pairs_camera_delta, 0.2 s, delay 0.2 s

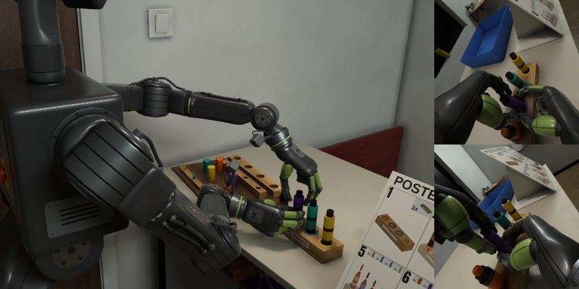R 202 177 1181, 83 10 55, 49 32 -81, 17, tips 16 30 124, 24 62 125, 7 62 125, -10 43 56, -22 41 51. L 204 135 1172, -2 93 36, -90 -17 39, 33, tips 15 -24 124, 23 -71 125, 6 -72 125, -10 -41 62, -22 -40 55. Base. Camera 1405, 2 -93 -36

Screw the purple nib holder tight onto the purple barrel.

R: position x=+0 y=+0 z=+0 rotation rx=+0.1 ry=+0.0 rz=+0.0 grip=-15 thumb thumb_x=+4 thumb_y=+31 thumb_z=-13 index index_x=-2 index_y=-13 index_z=-5 middle middle_x=-2 middle_y=-14 middle_z=-7 ring ring_x=+0 ring_y=+0 ring_z=+0 little little_x=+0 little_y=+0 little_z=+0 | L: position x=+0 y=+1 z=-2 rotation rx=+0.2 ry=-36.2 rz=-13.9 grip=-1 thumb thumb_x=+0 thumb_y=+0 thumb_z=+0 index index_x=+0 index_y=+1 index_z=+0 middle middle_x=+0 middle_y=+1 middle_z=+0 ring ring_x=+0 ring_y=+0 ring_z=+3 little little_x=+1 little_y=+0 little_z=+3
